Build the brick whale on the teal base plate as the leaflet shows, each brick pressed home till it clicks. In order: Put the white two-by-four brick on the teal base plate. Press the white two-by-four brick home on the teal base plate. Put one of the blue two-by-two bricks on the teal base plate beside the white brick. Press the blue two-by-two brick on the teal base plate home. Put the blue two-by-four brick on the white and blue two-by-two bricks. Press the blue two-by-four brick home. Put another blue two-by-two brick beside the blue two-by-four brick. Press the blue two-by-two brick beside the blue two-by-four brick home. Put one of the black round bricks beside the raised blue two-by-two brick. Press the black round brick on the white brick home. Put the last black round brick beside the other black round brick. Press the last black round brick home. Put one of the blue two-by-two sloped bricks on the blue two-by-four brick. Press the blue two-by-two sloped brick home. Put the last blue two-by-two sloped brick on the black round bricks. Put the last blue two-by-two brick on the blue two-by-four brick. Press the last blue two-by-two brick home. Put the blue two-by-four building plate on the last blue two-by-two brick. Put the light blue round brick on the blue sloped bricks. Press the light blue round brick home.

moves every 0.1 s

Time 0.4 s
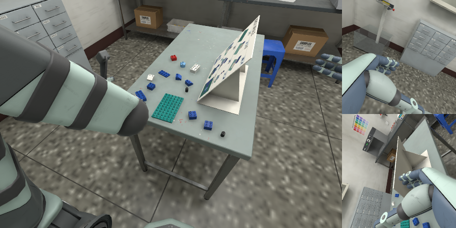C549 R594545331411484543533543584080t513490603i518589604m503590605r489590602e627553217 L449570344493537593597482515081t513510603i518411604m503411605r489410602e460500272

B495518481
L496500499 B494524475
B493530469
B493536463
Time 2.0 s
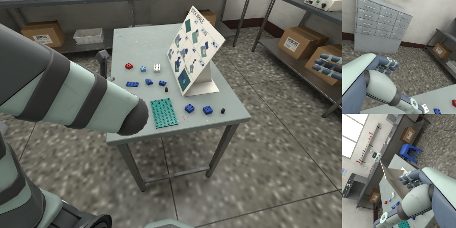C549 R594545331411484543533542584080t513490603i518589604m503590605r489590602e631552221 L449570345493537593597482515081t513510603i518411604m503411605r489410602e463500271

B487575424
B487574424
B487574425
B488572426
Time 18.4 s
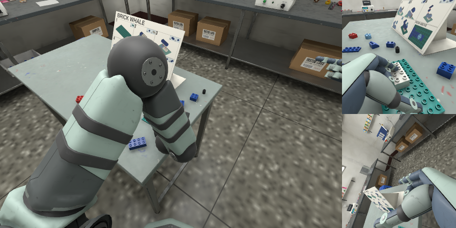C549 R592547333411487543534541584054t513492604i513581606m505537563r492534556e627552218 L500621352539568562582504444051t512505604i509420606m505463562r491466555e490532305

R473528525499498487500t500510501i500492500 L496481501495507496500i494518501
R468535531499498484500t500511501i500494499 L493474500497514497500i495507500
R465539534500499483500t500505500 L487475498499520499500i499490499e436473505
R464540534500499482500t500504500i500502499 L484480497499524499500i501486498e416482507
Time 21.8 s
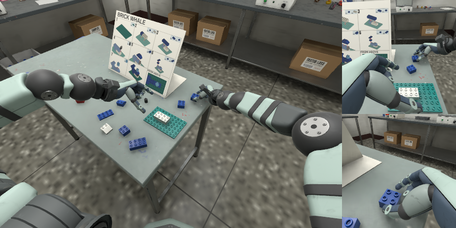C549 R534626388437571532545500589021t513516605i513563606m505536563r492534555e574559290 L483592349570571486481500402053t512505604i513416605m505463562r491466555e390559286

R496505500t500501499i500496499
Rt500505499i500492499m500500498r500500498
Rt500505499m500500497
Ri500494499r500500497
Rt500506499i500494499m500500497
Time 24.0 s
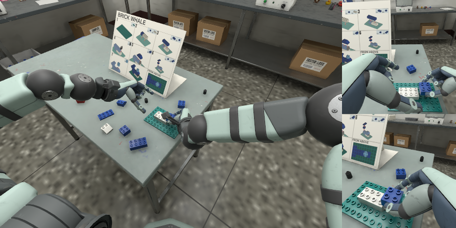C549 R506617348441570541557499582017t513519604i513559606m505537556r492535550e564538285 L483592349569571486481500402053t512505604i513416605m505463562r491466555e391559286

hold
hold
R500499499
hold
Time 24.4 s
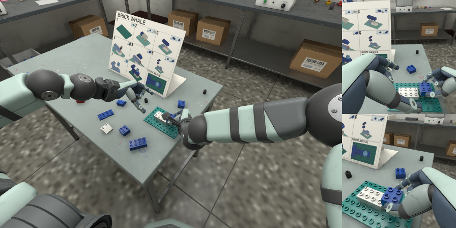C549 R506617348441570541557499582017t513519604i513559606m505537556r492535550e564538285 L483592349570571487481500402053t512505604i513416605m505463562r491466555e391559286

R500500500
hold
hold
hold
R502503498500501500500
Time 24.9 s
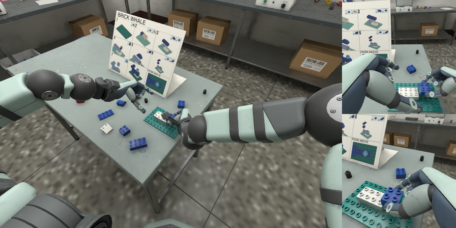C549 R506617348441570541557499582017t513519604i513559606m505537556r492535550e564538285 L483592349569571487481500402053t512505604i513416605m505463562r491466555e390559286

R503507498
R501512498
R500513499
R499510500
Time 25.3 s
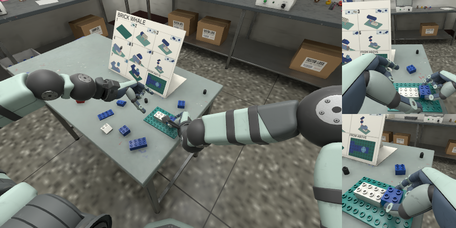C549 R506621348442570541557500582017t513519604i513559606m505537556r492535550e563541287 L483592349569571487481500402053t512505604i513416605m505463562r491466555e390559286

R498504501
R499502500
R500502499
R501504499
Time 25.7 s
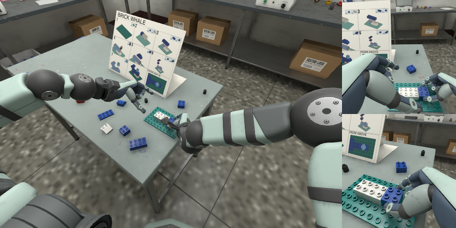C549 R505624349442570541557500582017t513519604i513559606m505537556r492535550e562543287 L483592349569571487481500402053t512505604i513416605m505463562r491466555e391559286

R501504499
hold
hold
R500502499
hold
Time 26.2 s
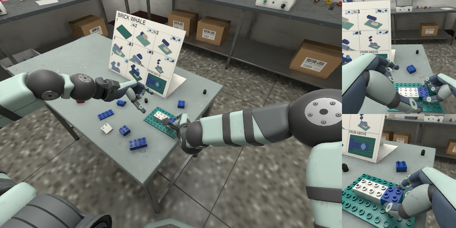C549 R505624349442570542557499582017t513518604i513559605m505537556r492535550e562543288 L483592349569571487481500402053t512505604i513416605m505463562r491466555e390559286

Rt499504499i500496499
R500500499t500501500i500499500
R500499499t500499500i500501500
R500498499
R501497499t500499500i500501500
R501493499t500499500i500501500
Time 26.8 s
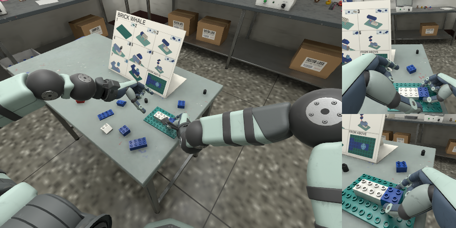C549 R505624349442570541557500582019t513517604i513560606m505537556r492535550e562543287 L483592349569571486481500402053t512505604i513416605m505463562r491466555e391559286

R500489498t500497500i500503500
R499488496t500494500i500507500m500500502r500500502
R497490494m500499504r500499503
R493494490t500497500m500500504r500499504
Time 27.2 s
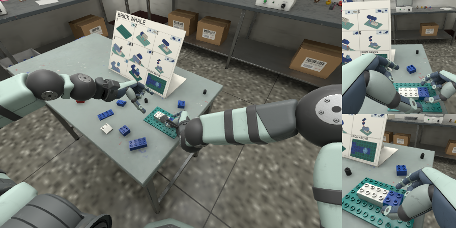C549 R504620347442570541557499582027t513512604i513567606m505537559r492534552e562540286 L483592349569571487481500402053t512505604i513416605m505463562r491466555e390559286

R489498487m500500504
R491502489m500500503r500500502
R495506493
R499508496r500500501
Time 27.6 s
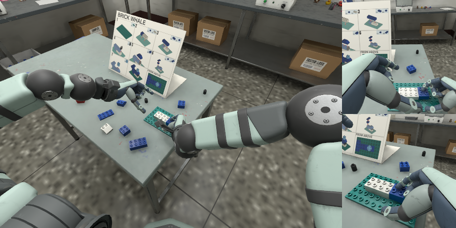C549 R501621344442570541557499582028t513511604i513567606m505537562r492534555e559540287 L483592349570571487481500402053t512505604i513416605m505463562r491466555e391559286

R500510497
R499512497t499500500
R498512497499500499500i498500500
R499511498i498500500
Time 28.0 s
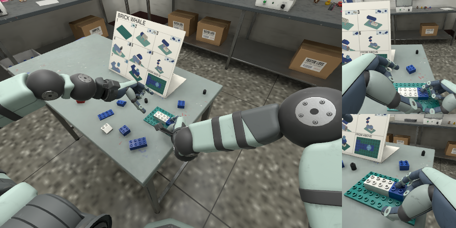C549 R501623344442569544558497582028t512511604i515568605m505537562r492534555e557542288 L483592349569571487481500402053t512505604i513416605m505463562r491466555e390559287

hold
Ri497500500
Ri496500500
R498508498t500498500i495502500 L497500501500499500500
R499500499t500495500i494506500 L479499507500496500500
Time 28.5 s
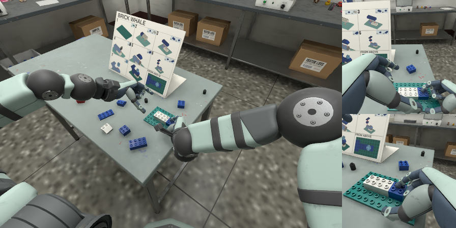C549 R501623344443569544558496581028t512511604i515568605m505537562r492534555e556542288 L482592350570571487481500402053t512505604i513416605m505463562r491466555e390560287

R499491500i493506500 L462499512500493500500
R497483499497493500500i494506499 L469499509500494500500
R492478494498486499500
R487482488499479497500i501500500
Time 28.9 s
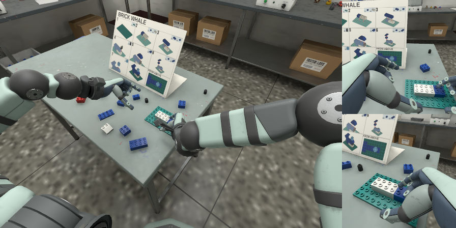C549 R500618343440571538552499585036t512507604i510574605m505537562r492534555e562537284 L471592352571570492488500401053t512505604i513416605m505463562r491466555e388570282

R481490485499475497500i502498500
R477494485499473497500 L500500499
R476494485500473496500
R477493485500474496500i501500500
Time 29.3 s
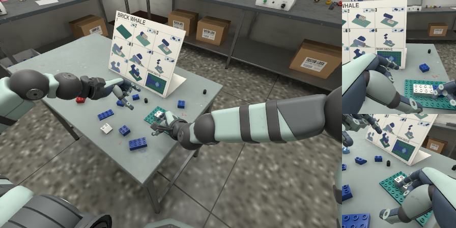C549 R490614336435575511515498599036t512506604i512572605m505537562r492534555e567535283 L471593352570571492488500401053t512505604i513416605m505463562r491466555e388570282

R477495484500474496500
R478500485499475497500
R480507487499477497500
R485516492500484498500
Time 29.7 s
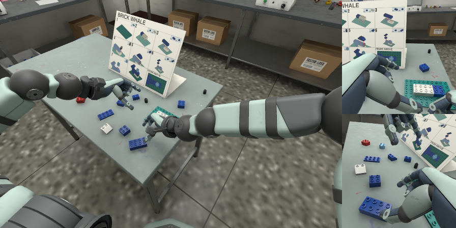C549 R481614330438578490483499599036t512506604i513572605m505537562r492534555e566536284 L471592352570571492488500401053t512505604i513416605m505463562r491466555e388570282

R491520495500492499500
R496514498500497500500
hold
hold
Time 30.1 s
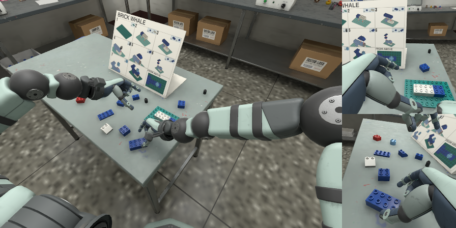C549 R478620328441579483471500596036t512506604i513572605m505537562r492534555e564541286 L471593352570571492488500401053t512505604i513416605m505463562r491466555e388570282

hold
hold
hold
R497506497t500504500i500496500
R493512495500499500500t500507500i500492500
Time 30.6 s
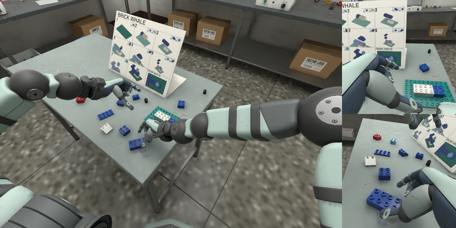C549 R477622328441579483472500596033t512508604i513570605m505537562r492534555e564541287 L471592352570571492488500401053t512505604i513416605m505463562r491466555e388570282

R492513495t500510500i500490500
R493511496t500511500i500489500
R495508497t500510500i500495500
R497504498t500503500i500496500
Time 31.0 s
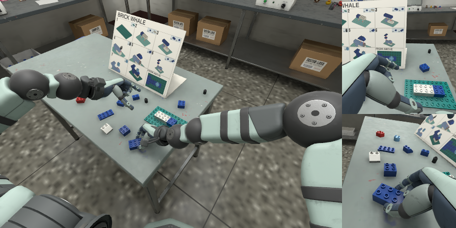C549 R474626327441579482471500596017t513519605i513561605m505537562r492534555e561545288 L471593352570571492488500401053t512505604i513416605m505463562r491466555e388570282

R499502499t500499500i500499500
Rt500502499i500494499m500500499r500500499
Rt500504499m500500497r500500498
Rt500505499i500494499r500500497
R501499498i501495499m500500497
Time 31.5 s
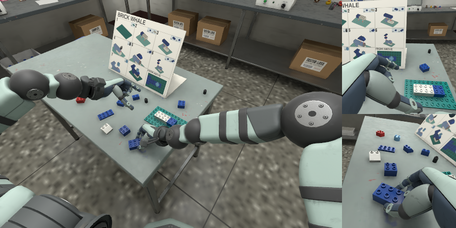C549 R474627327441579482471500596017t513518604i512559605m505537560r492534554e561545289 L471593352570571492488500401053t512505604i513416605m505463562r491466555e388570282

Rm500500497r500500498
R501497499r500500498
R502487500500502500500m500500498r500501498
R505477501500506500500
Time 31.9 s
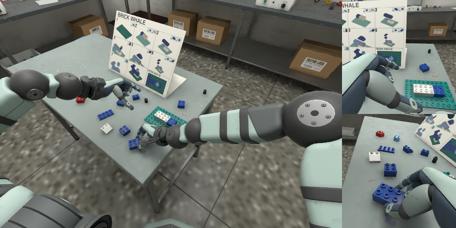C549 R474626327441579482471500596017t512518604i513559605m505537557r492534551e561544288 L471593352570571492488500401053t512505604i513416605m505463562r491466555e388570282

R516476508500514500500
R528483516500522500500
R535487522500527500500
R536489523500528500500
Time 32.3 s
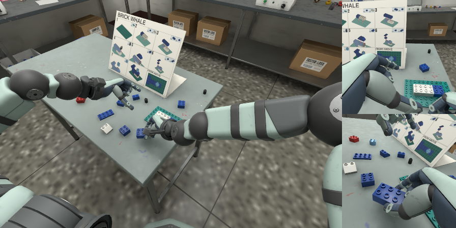C549 R484617334438579500500500600017t512518604i513559605m505537556r492535550e564536284 L471592352570571492488500401053t512505604i513416605m505463562r491466555e388570282

R536489523501528500500
R535490522501527499500
R535491522500527499500
R533493521500526500500
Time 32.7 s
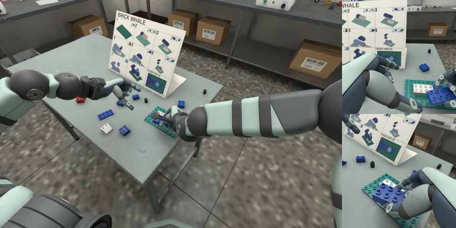C549 R499613345444579524538499592017t512518604i513559605m505537556r492535550e562532282 L471593352570571492488500401053t512505604i513416605m505463562r491466555e388570282

R522504514500520500500
R510514505500513500500
R503512500
R501504499501502500500
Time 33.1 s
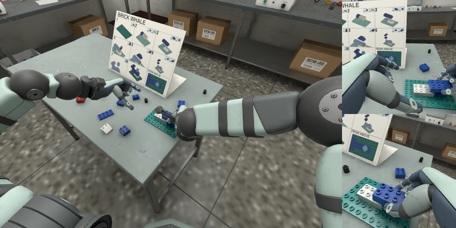C549 R505616349450579535557500582017t512518604i513559605m505537556r492535550e557534283 L471593352570571492488500401053t512505604i513416605m505463562r491466555e388570282

Rt501505499
hold
R500499499
hold
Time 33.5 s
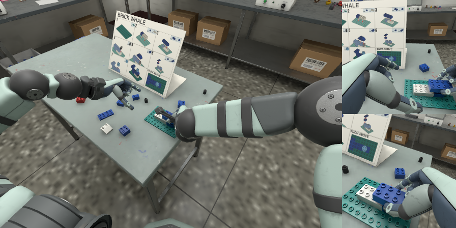C549 R505616349450579536557499582017t513518604i513559605m505537556r492535550e557535284 L471592352570571492488500401053t512505604i513416605m505463562r491466555e388570282

R501502499
R503506500500501500500
R504507500
R503505500
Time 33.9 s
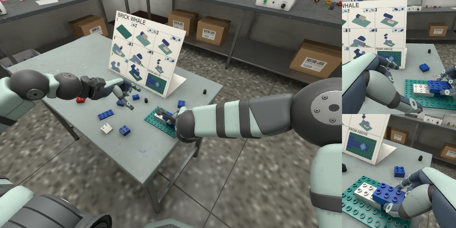C549 R506619349450579536558499582017t513518604i513559605m505537556r492535550e557536284 L471593352570571492488500401053t512505604i513416605m505463562r491466555e388570282

R501504499
R500504498
R500504498
hold
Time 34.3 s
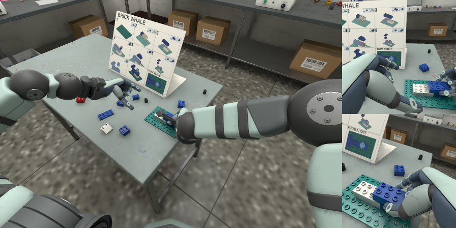C549 R506620350450579537558499582016t513519604i513559605m505537556r492535550e556537285 L471592352570571492488500401053t512505604i513416605m505463562r491466555e388570282

R500502499499500500500
R500502499
hold
Rt500502500i500497500
R500500499t500501500i500501500
R500499499t500499500
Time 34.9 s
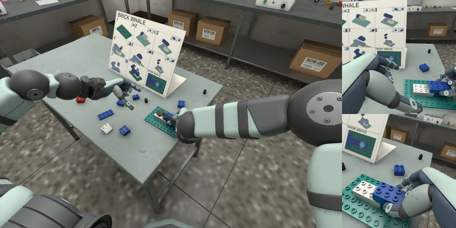C549 R506620350450579536558499582018t513518604i513560605m505537556r492535550e556537285 L471593353570571492488500401053t512505604i513416605m505463562r491466555e388570282

R500498499i500501500
R500495499t500499500i500501500
R500491499t500499500i500501500
R499488498t500495500i500505500
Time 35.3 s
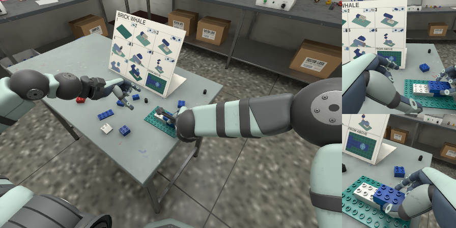C549 R506618350450579536558500582019t513517604i513561605m505537556r492535550e557536284 L471593352570571492488500401053t512505604i513416605m505463562r491466555e388569282

R497487496i500506500m500500503r500499503
R493490493m500500505r500499504
R487495490m500500505
R486499490r500500503
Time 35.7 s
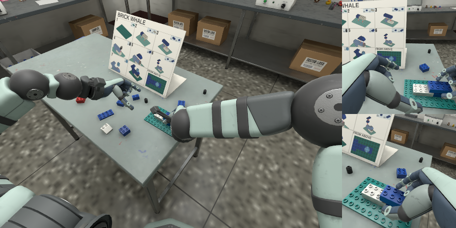C549 R502615347450579536558499582026t513512604i513566605m505537560r492534554e554533283 L471592352570571492488500401053t512505604i513416605m505463562r491466555e388570282

R490502493m500500502
R496505496t499499500
R499508497
R500510497i499501500
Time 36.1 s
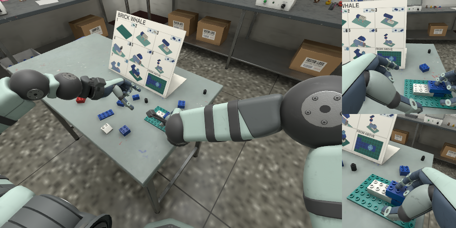C549 R500616346450579537558499582027t513512604i514566605m505537562r492534555e552534283 L471592353570571492488500401053t512505604i513416605m505463562r491466555e388569282

R499512497
R499513497i498502500
Ri497502501
R500510498
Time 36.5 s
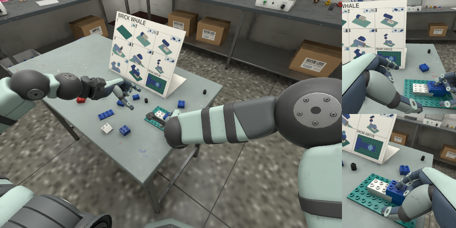C549 R499617346451578538558497581027t512511604i515566605m505537562r492534555e551536285 L471593353570571492488500401053t512505604i513416605m505463562r491466555e388569283

hold
hold
R501500499i496503500 L509503507t501495500i500504500
R503489500 L519508515500500502500t501494500i500507500
R513480498498499502500i495502500 L529513522500500503500t500494500i500509500e520456525
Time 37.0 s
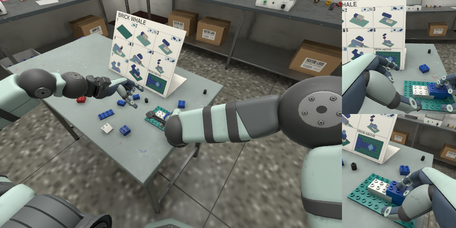C549 R500616346451579536558498582028t512511604i512568606m505537562r492534555e552534283 L475594356569571491488500401046t513501604i513421606m505463562r491466555e390562285

R525475491500498502500i498501500 L537515525501501503500t500494500i500504500
R539479484501497502500i501499500e546483486 L541517527501501503500t500494500i500504500
R550485480501497502500i502498499e556487483 L540517529501500504500t500490500i500508500m500500499
R555489479501497502500i502498500e562491478 L539519530501500504500t500499500i500501500m500500501
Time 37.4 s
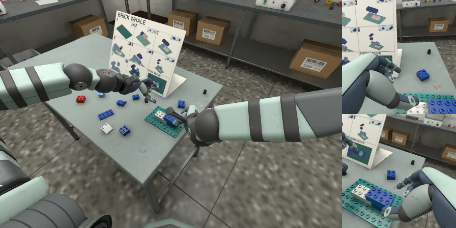C549 R512608342448578535555499583028t512511604i511569606m505537562r492534555e570527277 L489601366566575491487500401038t513495604i513426605m505463562r491466555e405546301

R556489479501497502500e564495471 L539519529501500503500t500496500i500504500m500500501
R555489480501497502500e565501465 L536523525501500503500t500502500i500498500
R555489479501497502500e565507458 L531525519501500502500
R555488479501497502500e564514451 L521525510501500502500
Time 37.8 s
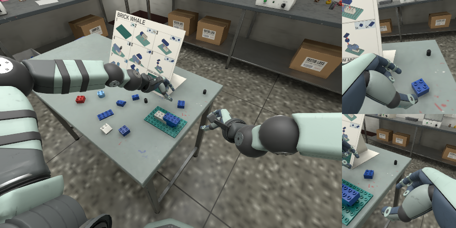C549 R537603332444575534552500586028t512511604i513567606m505537562r492534555e596526262 L505612378562578491486500401034t513493604i513429606m505463563r491466555e423545314

R555488479501497502500e560521445 L511521502
R555489479501497501500e554527440 L503512498
R555489479501497501500 L500504498
R556489479501497502500
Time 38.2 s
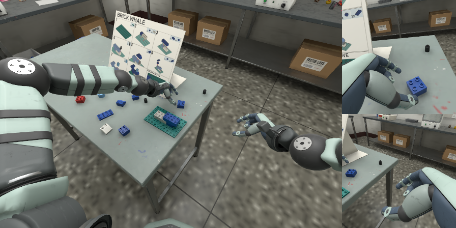C549 R560599324441574532548500588028t512511604i513567606m505537562r492534555e619536237 L508618379561579491486500401035t513493604i513428606m505463563r491466555e426548317

R556488480501497502500
R556489480501497501500
R553490480501498501500
R542492484501498501500
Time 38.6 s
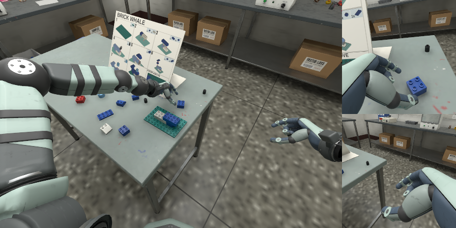C549 R583594316437571531544500590028t512511604i513567606m505537562r492534555e627554213 L508618379561579492486500401035t513493604i513428606m505463563r491466555e426548317

R529494489
R514497494500499500500
R504499497
hold
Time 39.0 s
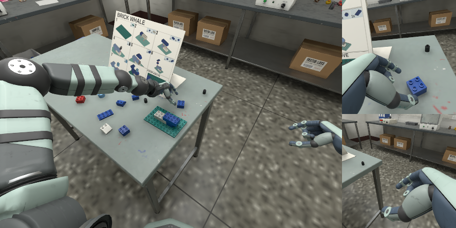C549 R591593313436571530543500590028t512511604i513567606m505537562r492534555e628561208 L508618379561579492486500401035t513493604i513428606m505463563r491466555e426548317

hold
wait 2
L499499500
R499498499
hold
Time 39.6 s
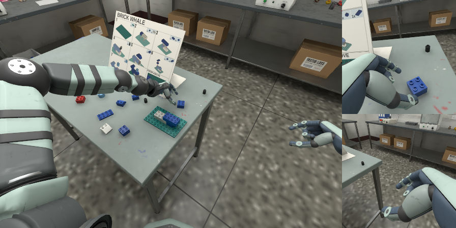C549 R591593313436571530543500590028t512511604i513567606m505537562r492534555e628561208 L508618380561579492486500401035t513493604i513428606m505463563r491466555e426548317

R499499499 L499499499
hold
hold
L505507500t500496500i500503500
L511514500500499500500t500492500i500506500
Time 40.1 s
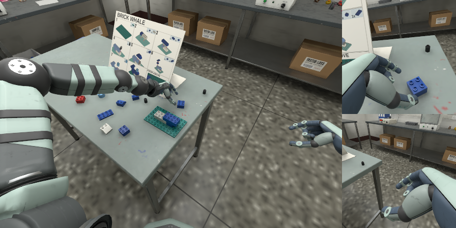C549 R591593313436571530543500590028t512511604i513567606m505537562r492534555e628561208 L509619380561579492486500401034t513493604i513429606m505463563r491466555e427549318

L513516499t500489500i500509500
L511513498t500489500i500510500
R499499499 L507509499t500499500i500502500m500500499
L504506499t500496499i500506499m500500498r500500499
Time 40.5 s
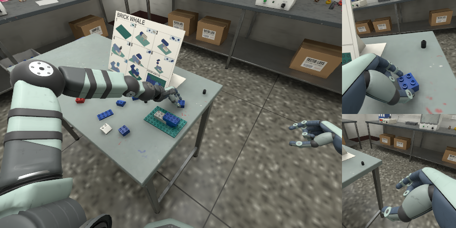C549 R591593313436571530543500590028t512511604i513567606m505537562r492534555e628560208 L513624379561579492487500401019t513482604i513438606m505463563r491466555e432551320

Lt499500500i500503500m500500499r500500501
Lt500497500i500505500
Lt500499500i500502500m500500501
Lt501495499i501505499m500500499r500500498
Lm500500497
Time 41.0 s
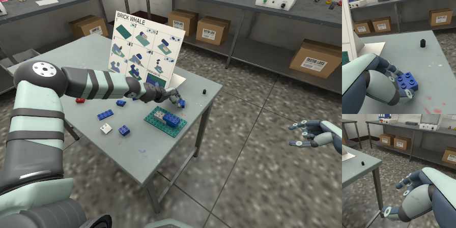C549 R591593313436571530543500590028t512511604i513567606m505537562r492534555e628560208 L514625380561579492487500401017t513482604i513440606m505463562r491466555e432552321

Lt500494499i500506499
L499498499m500500497r500500498
L499488498m500500497r500500498
L496478496500503500500r500500498
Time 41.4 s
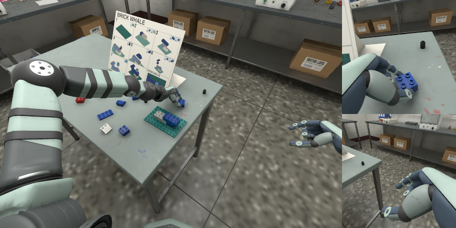C549 R591593313436571530543500590028t512511604i513567606m505537562r492534555e628560208 L514622379561579492486500401017t512481604i512441605m505463557r491466552e432551320

L485473488500509500500
L473475479500515499500t501494499m500500499r500499498
L465477472500518499500
L462479470500520500500
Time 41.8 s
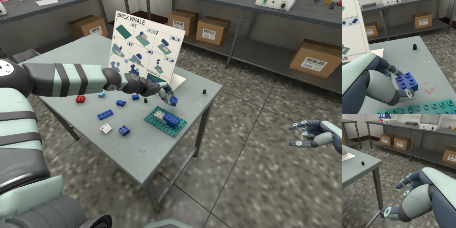C549 R591593313436571530543500590028t512511604i513567606m505537562r492534555e628560208 L502612370558579479466500406017t513481604i512441605m505463556r491465550e420546313

L463482470500520500500
L466486473500519500500
L478498482500514500500
L490510492500508500500
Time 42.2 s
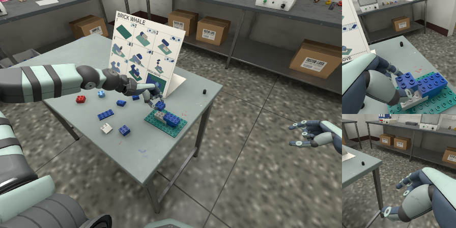C549 R591593313436571530543500590028t512511604i513567606m505537562r492534555e629560208 L491609361552579467445501416017t513481604i512441605m505463556r491465550e409546305

L498511498
hold
L500500499
hold
